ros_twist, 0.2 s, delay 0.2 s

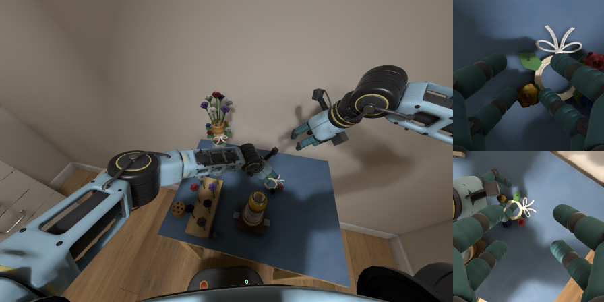R 453 -270 281, 36 10 -93, 25 -97 0, 41, tips 19 -28 131, 19 29 131, -19 29 131, -19 -29 131. L 484 -200 52, 24 -47 -85, -89 -46 0, 36, tips 19 26 132, 19 -26 131, -19 -18 133, -19 17 133. Base. Camera 130 -8 649, 63 -5 -78, -7 -100 0

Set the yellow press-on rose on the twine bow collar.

right_twist: {linear: {x: 0.000, y: 0.000, z: 0.000}, angular: {x: 0.00, y: 0.00, z: 0.00}}
right_gripper: {position: 0.040}
right_thumb: {thumb_x: 0.000, thumb_y: 0.000, thumb_z: 0.000}
right_index: {index_x: 0.000, index_y: 0.000, index_z: 0.000}
right_middle: {middle_x: 0.000, middle_y: 0.000, middle_z: 0.000}
right_ring: {ring_x: 0.000, ring_y: 0.000, ring_z: 0.000}
left_twist: {linear: {x: 0.002, y: -0.001, z: -0.009}, angular: {x: 0.00, y: 0.00, z: 0.00}}
left_gripper: {position: 0.036}
left_thumb: {thumb_x: 0.000, thumb_y: 0.000, thumb_z: 0.000}
left_index: {index_x: 0.000, index_y: 0.000, index_z: 0.000}
left_middle: {middle_x: 0.000, middle_y: 0.000, middle_z: 0.000}
left_ring: {ring_x: 0.000, ring_y: 0.000, ring_z: 0.000}
cmd_vel: {linear: {x: 0.000, y: 0.000}, angular: {z: 0.00}}
